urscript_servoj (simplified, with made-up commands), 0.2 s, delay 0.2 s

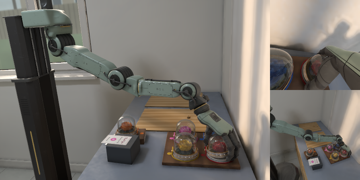R joints 19 61 30 -12 -55 20, 866 -293 41, 0 0 -100, 81 -58 0, 97, tips 20 -2 148, 27 115 149, 6 114 150, -16 109 145. Torso joints 576. Base. Camera 750 -1186 550, -22 94 -27, 97 21 -8
servoj([0.3382, 1.0603, 0.5182, -0.2060, -0.9609, 0.3498])
rq_move(40)
set_thumb([0.020, -0.002, 0.148])
set_index([0.027, 0.115, 0.149])
set_middle([0.006, 0.114, 0.150])
set_ring([-0.016, 0.109, 0.145])
set_torso([0.576])
set_base([0.000, 0.000, 0.0000])

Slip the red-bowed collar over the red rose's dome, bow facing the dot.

servoj([0.3382, 1.0599, 0.5192, -0.2062, -0.9610, 0.3498])
rq_move(14)
set_thumb([0.020, -0.008, 0.148])
set_index([0.027, 0.120, 0.149])
set_middle([0.006, 0.121, 0.150])
set_ring([-0.016, 0.118, 0.145])
set_base([0.000, 0.000, -0.0002])
